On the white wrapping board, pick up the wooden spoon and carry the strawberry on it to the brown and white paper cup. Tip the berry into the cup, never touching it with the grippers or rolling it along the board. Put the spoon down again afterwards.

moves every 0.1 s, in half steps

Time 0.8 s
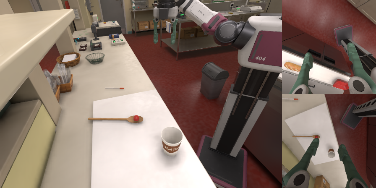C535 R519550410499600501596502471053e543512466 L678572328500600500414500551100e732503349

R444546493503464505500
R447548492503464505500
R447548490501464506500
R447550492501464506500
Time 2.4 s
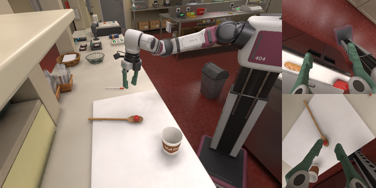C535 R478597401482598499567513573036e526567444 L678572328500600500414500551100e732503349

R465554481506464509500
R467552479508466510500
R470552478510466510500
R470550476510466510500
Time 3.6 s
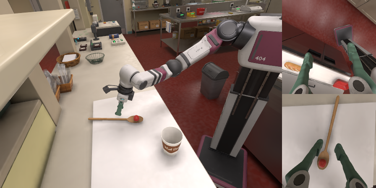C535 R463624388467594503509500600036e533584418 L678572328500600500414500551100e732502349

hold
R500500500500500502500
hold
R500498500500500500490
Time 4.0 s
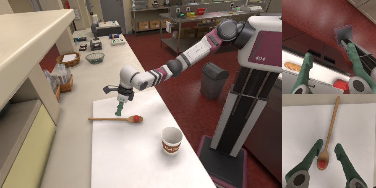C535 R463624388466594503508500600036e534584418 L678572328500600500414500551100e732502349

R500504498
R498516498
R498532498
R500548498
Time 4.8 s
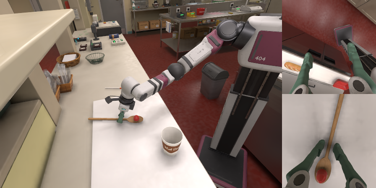C535 R463638387466594503508500600026e536587414 L678572328500600500414500551100e732503349

R500508500
R500502500
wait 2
R500502500500500500490
R500504500500500500490
R500504500500500500490
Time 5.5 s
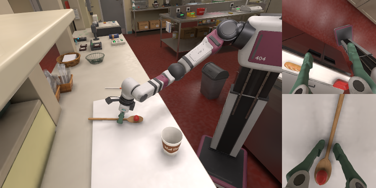C535 R463639387466594503508500600026e537587414 L678572328500600500414500551100e732502349

hold
hold
R500504500500500500476
hold
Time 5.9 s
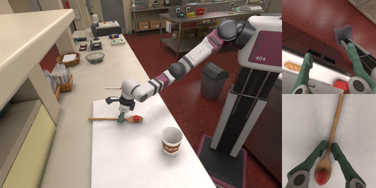C535 R463639387466594503508500600011e537587414 L678572328500600500414500551100e732502349

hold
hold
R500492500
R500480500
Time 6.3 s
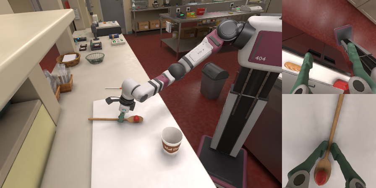C535 R463639387466594503508500600009e537587414 L678572328500600500414500551100e732502349

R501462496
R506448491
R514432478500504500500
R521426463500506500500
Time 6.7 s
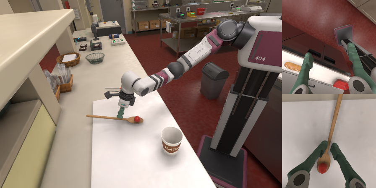C535 R465628385465594503509500600010e535586415 L678572328500600500414500551100e732502349

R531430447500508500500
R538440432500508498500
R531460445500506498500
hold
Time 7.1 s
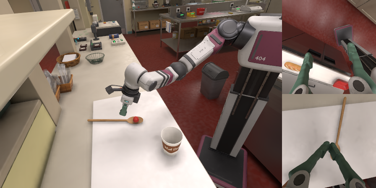C535 R472615373466594505514500599000e536582406 L678572328500600500414500551100e732502349

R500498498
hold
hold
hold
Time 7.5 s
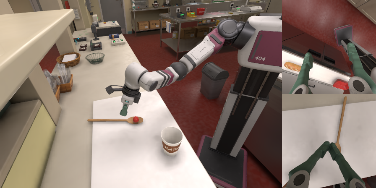C535 R471615372466594505515500599000e537582405 L678572328500600500414500551100e732502349

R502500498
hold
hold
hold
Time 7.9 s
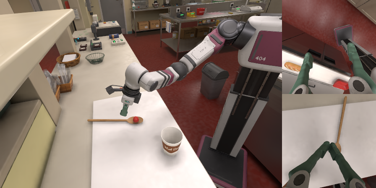C535 R472615372466594505515500599000e537582406 L678572328500600500414500551100e732502349

R494504509500500500526
R488510518
R479520533500498500500
R471532545500494500500
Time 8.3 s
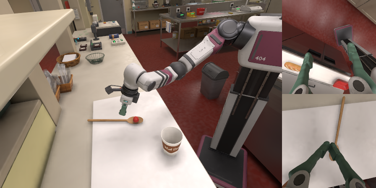C535 R469617376466594505514500599000e536582408 L678572328500600500414500551100e732503349

R468552549500490500500
R469566545500488500500
R480572529500490500500
R491566513
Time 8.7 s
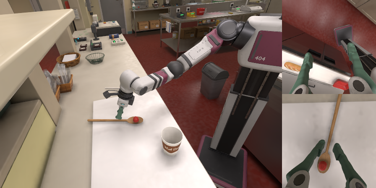C535 R463631385467594502507500600026e535584414 L678572328500600500414500551100e732503349

R497550504
R500534500
R500518498
R500510500
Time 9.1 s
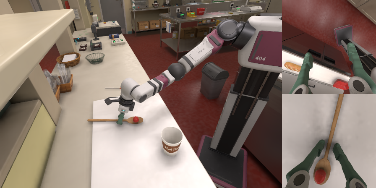C535 R463639386466594502506500600026e536586412 L678572328500600500414500551100e732503349

R500506500
hold
hold
R500506500500500500490
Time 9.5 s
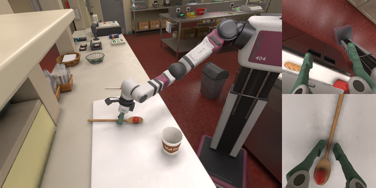C535 R463639386466594502506500600026e537586412 L678572328500600500414500551100e732503349

R500506500500500500490
R500506500500500498490
hold
hold
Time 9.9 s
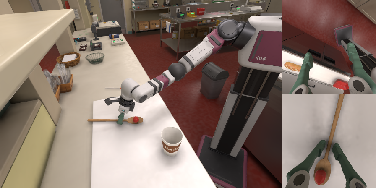C535 R463639386466594502506500600018e536585411 L678572328500600500414500551100e732502349

R500504500500500500478
R500504502
hold
hold
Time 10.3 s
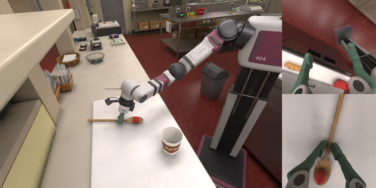C535 R463639386466594502506500600015e537586412 L678572328500600500414500551100e732502349

hold
hold
hold
hold
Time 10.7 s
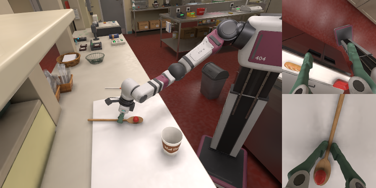C535 R463639386466594502506500600009e537586412 L678572328500600500414500551100e732502349

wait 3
R500494498
R500482498
R501462496
R506448491500502500500
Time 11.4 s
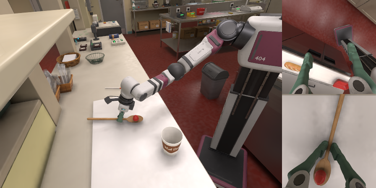C535 R463635385466594502506500600009e536586413 L678572328500600500414500551100e732503349

R514434480500504500500
R521426465500504500500
R530428449500506500500
R539436434500510498500
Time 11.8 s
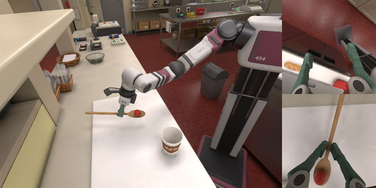C535 R467620378465594503510501600009e535583411 L678572328500600500414500551100e732502349

R543448425500510498500
R546462419500510500500
R548476420500508500500
R545486423500506500500
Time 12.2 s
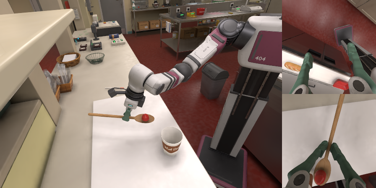C535 R477612361466594506517500599009e540579396 L678572328500600500414500551100e732502349

R539494436500504500500
R530498451500504500500
R521500465
R512502480
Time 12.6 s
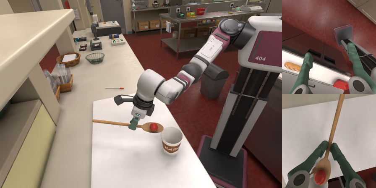C535 R484611349466594507520500598009e546575386 L678572328500600500414500551100e732502349

R505500493
R500500498
R500500500
hold
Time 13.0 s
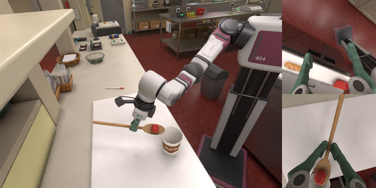C535 R485611348466594507520500598009e546575385 L678572328500600500414500551100e732502349

hold
R500496502501500504500
R500492502502500511500
R500486500504500519500
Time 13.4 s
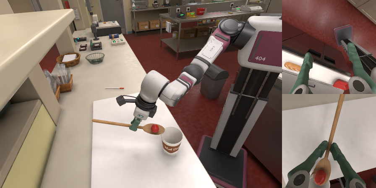C535 R485610348461592508520500598009e547576385 L678572328500600500414500551100e732502349

R500478500505500525500
R504474499506500532500
R506472499507502536500
R508472500509502536500
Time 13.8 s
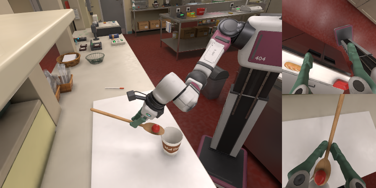C535 R486604348440579512520500598009e552584385 L678572328500600500414500551100e732502349

R511474498508500534500
R511478498506500532500
R511480498507500528500
R511482498506500523500
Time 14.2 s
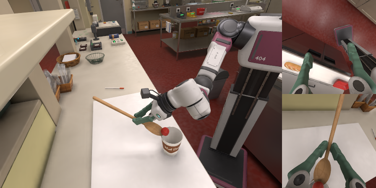C535 R488599348423562516520500598009e559590385 L678572328500600500414500551100e732502349

R510484500504500521500
R511484498504500521500
R511486498504500521500
R511488498504500519500
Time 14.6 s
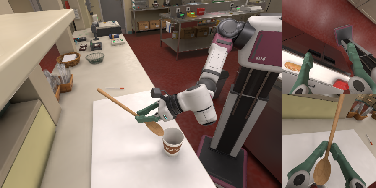C535 R490596347415549517520500598009e564593385 L678572328500600500414500551100e732502349

R513486498504500519500
R511488498503500517500
R506492499502500511500
R502496500501500506500
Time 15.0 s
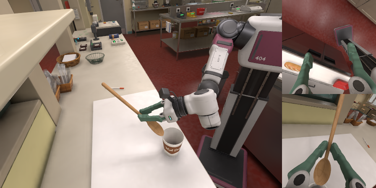C535 R492593347410540518520500598009e567596385 L678572328500600500414500551100e732502349

hold
R500500500
hold
R500500500500500498500
R495502505501500496500
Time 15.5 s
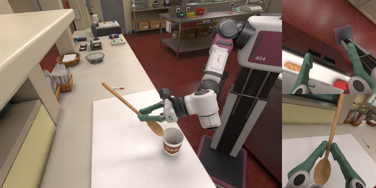C535 R492594347410539518520500598009e567596385 L678572328500600500414500551100e732502349

R488504512500498492500
R477510524497498483500
R466516536497496475500
R456524549496496471500
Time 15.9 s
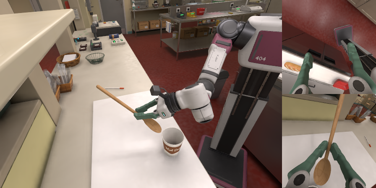C535 R487596352415550516518499598009e562596389 L678572328500600500414500551100e732503349

R450532558494494466500
R449540563495494464500
R449546565495494462500
R451554566495494462500
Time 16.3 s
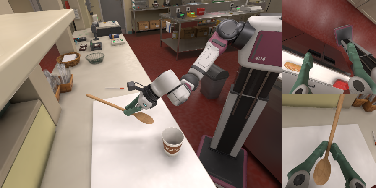C535 R476605365431571510514499599009e548594401 L678572328500600500414500551100e732503349

R455562565495494464500
R460572561495494464500
R464578558497494465500
R470582551496494469500
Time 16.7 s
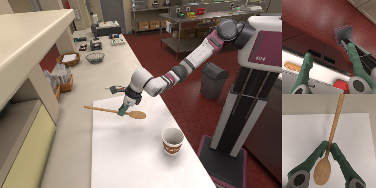C535 R466620379453588505509499600009e538589413 L678572328500600500414500551100e732503349

R478586541495496475500
R487574526497498483500
R493556513498498491500
R499538504
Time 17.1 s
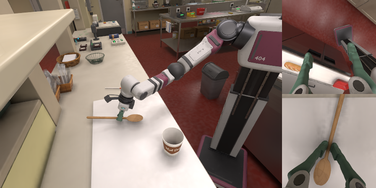C535 R463636386466594502507500600009e536586413 L678572328500600500414500551100e732503349

R502522500
hold
R500502500
hold
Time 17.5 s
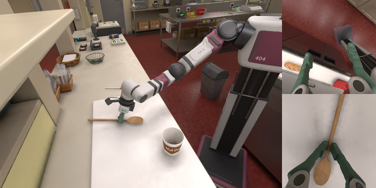C535 R463639386466594502506500600009e537586413 L678572328500600500414500551100e732503349

R500500498
R500500498500500500522
hold
hold
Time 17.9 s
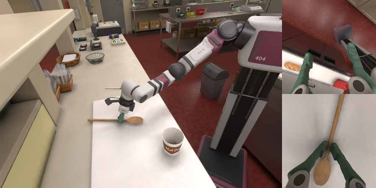C535 R463639386466594502506500600011e537586412 L678572328500600500414500551100e732502349

hold
hold
hold
hold
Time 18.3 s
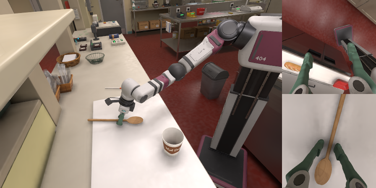C535 R463639385466594502506500600031e537586412 L678572328500600500414500551100e732502349

R499504504
R499502504500500500539
R499490504
R498474502
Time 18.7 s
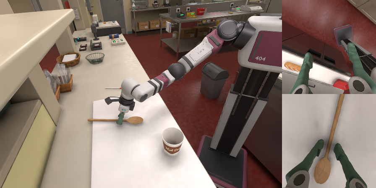C535 R463637386466594502506500600032e537586413 L678572328500600500414500551100e732502349

R500448500
R500426500
R502416500
R500420500
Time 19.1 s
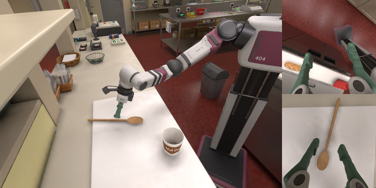C535 R463621386465594502506501600061e534583416 L678572328500600500414500551100e732503349

R500440500
R500462500500500498500
R498482500
hold
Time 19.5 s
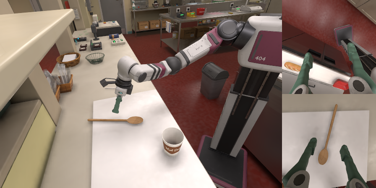C535 R463614386466594502506500600070e532579417 L678572328500600500414500551100e732503349

hold
hold
hold
hold
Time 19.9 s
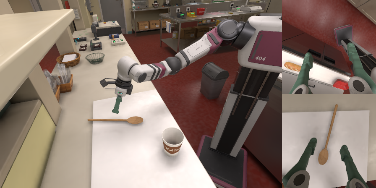C535 R463614386466594502506500600070e532579416 L678572328500600500414500551100e732503349

hold
hold
hold
hold
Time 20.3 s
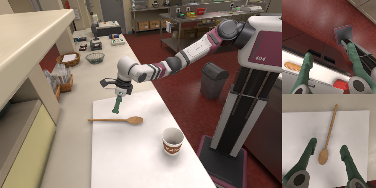C535 R463614386466594502506500600070e532579416 L678572328500600500414500551100e732503349

done
